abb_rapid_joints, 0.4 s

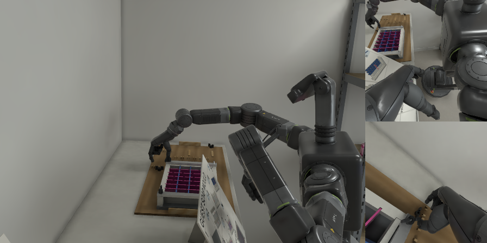R joints 108 39 -105 65 92 -51 14, 690 -265 62, 0 -1 -100, 97 24 -1, 30, tips 15 16 124, 15 78 125, 6 43 75, -10 40 66, -21 39 60. L joints 77 84 -31 131 147 -102 11, 178 263 200, -58 5 -81, -34 89 30, 96, tips 15 12 123, 21 -106 124, 4 -106 125, -13 -107 122, -28 -104 102. Torso joints 210. Base. Camera 201 1240 659, 24 -94 -25, -97 -26 4
T_ROB_R: MoveAbsJ [108.5,38.8,-104.9,65.2,92.3,-50.9,14.2], vmax, fine, tool0;
T_ROB_R: g_MoveTo 29.7;
T_ROB_R: Set_thumb [15.0,15.9,124.1];
T_ROB_R: Set_index [15.4,77.6,125.3];
T_ROB_R: Set_middle [6.3,43.5,74.6];
T_ROB_R: Set_ring [-9.8,40.0,66.3];
T_ROB_R: Set_little [-20.9,38.7,59.7];
T_ROB_L: MoveAbsJ [77.0,83.6,-30.9,130.8,147.0,-101.7,10.6], vmax, fine, tool0;
T_ROB_L: g_MoveTo 96.0;
T_ROB_L: Set_thumb [15.1,12.0,123.1];
T_ROB_L: Set_index [21.1,-105.7,124.2];
T_ROB_L: Set_middle [4.0,-106.2,125.3];
T_ROB_L: Set_ring [-12.5,-106.9,121.5];
T_ROB_L: Set_little [-28.1,-104.4,102.2];
Set_torso [210.1];
Set_base [0.0,0.0,0.0];

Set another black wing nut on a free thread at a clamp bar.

T_ROB_R: MoveAbsJ [107.2,39.2,-104.9,65.9,91.5,-49.5,15.2], vmax, fine, tool0;
T_ROB_R: g_MoveTo 29.3;
T_ROB_R: Set_thumb [15.1,15.9,124.1];
T_ROB_R: Set_index [15.6,77.2,125.3];
T_ROB_R: Set_middle [6.8,43.4,74.0];
T_ROB_R: Set_ring [-9.9,40.2,66.5];
T_ROB_R: Set_little [-20.6,38.6,59.7];
Set_base [0.0,-0.1,0.0];
